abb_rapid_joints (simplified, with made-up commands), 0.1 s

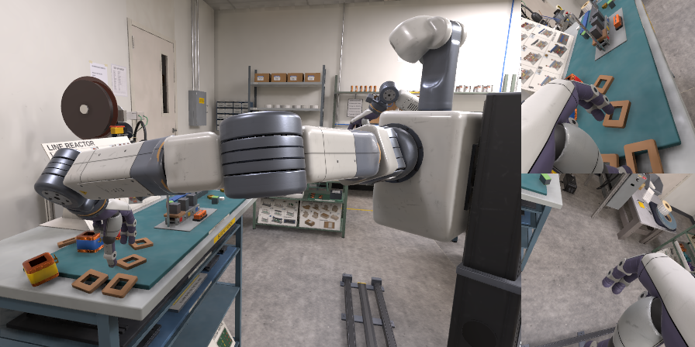R joints 100 81 -68 118 84 -88 37, 468 -368 1125, 0 -1 -100, 100 0 0, 66, tips 15 6 125, 24 87 126, 6 87 126, -9 40 66, -21 39 60. L joints 66 103 -78 79 144 -64 -80, 398 609 949, 14 -11 -98, -75 63 -18, 64, tips 15 -8 124, 24 -86 125, 6 -86 126, -9 -40 66, -22 -39 59. Torso joints 649. Base. Camera -257 814 1223, 73 -66 -18, -66 -75 2
T_ROB_R: MoveAbsJ [100.0,80.7,-68.0,118.4,83.6,-87.9,36.8], v10, fine, tool0;
T_ROB_R: g_MoveTo 66.4;
T_ROB_R: Set_thumb [14.6,5.8,124.6];
T_ROB_R: Set_index [23.7,87.3,125.6];
T_ROB_R: Set_middle [6.3,87.1,125.7];
T_ROB_R: Set_ring [-9.5,40.0,65.8];
T_ROB_R: Set_little [-20.9,39.3,59.8];
T_ROB_L: MoveAbsJ [65.7,102.5,-77.6,78.7,144.2,-64.0,-79.5], v10, fine, tool0;
T_ROB_L: g_MoveTo 63.8;
T_ROB_L: Set_thumb [14.8,-7.5,124.3];
T_ROB_L: Set_index [23.8,-86.3,125.3];
T_ROB_L: Set_middle [6.4,-86.4,125.6];
T_ROB_L: Set_ring [-9.5,-40.3,65.8];
T_ROB_L: Set_little [-21.5,-39.2,59.4];
Set_torso [649.2];
Set_base [0.0,0.0,0.0];

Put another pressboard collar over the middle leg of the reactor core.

T_ROB_R: MoveAbsJ [100.1,80.6,-68.0,118.3,83.6,-88.0,36.8], v10, fine, tool0;
T_ROB_R: Set_thumb [14.7,5.5,124.6];
T_ROB_R: Set_index [23.6,87.8,125.6];
T_ROB_R: Set_middle [6.3,87.1,125.8];
T_ROB_R: Set_ring [-9.5,40.0,65.3];
T_ROB_R: Set_little [-21.5,39.4,59.0];
T_ROB_L: MoveAbsJ [60.8,109.3,-75.4,91.0,137.1,-45.6,-58.5], v500, fine, tool0;
T_ROB_L: g_MoveTo 63.5;
T_ROB_L: Set_thumb [14.8,-7.7,124.3];
T_ROB_L: Set_index [23.8,-86.5,125.3];
T_ROB_L: Set_middle [6.4,-86.7,125.6];
T_ROB_L: Set_ring [-9.5,-40.3,65.6];
T_ROB_L: Set_little [-21.4,-38.8,59.1];
